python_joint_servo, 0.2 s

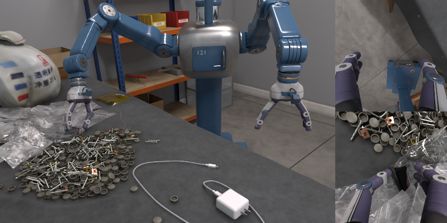R joints 147 48 86 -33 -37 19, 606 -478 27, 39 11 -91, 80 -54 28, 49, tips 0 -7 147, 12 59 147, -12 59 147. L joints 129 0 64 0 -64 90, 659 225 54, 0 0 -100, 0 -100 0, 126, tips 0 75 145, 12 -74 147, -12 -74 147. Torso joints 504. Camera 1449 -13 450, -91 -15 -40, -13 99 -7
right.servo_j([2.567, 0.837, 1.496, -0.574, -0.644, 0.328])
right.gripper.move(0.049)
right.move_thumb(0.000, -0.007, 0.147)
right.move_index(0.012, 0.059, 0.147)
right.move_middle(-0.012, 0.059, 0.147)
left.servo_j([2.254, 0.000, 1.115, -0.001, -1.123, 1.572])
left.gripper.move(0.126)
left.move_thumb(0.000, 0.075, 0.145)
left.move_index(0.012, -0.074, 0.147)
left.move_middle(-0.012, -0.074, 0.147)
torso.move(0.504)

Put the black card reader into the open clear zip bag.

right.servo_j([2.599, 0.850, 1.506, -0.607, -0.668, 0.351])
right.gripper.move(0.050)
right.move_thumb(0.000, -0.008, 0.147)
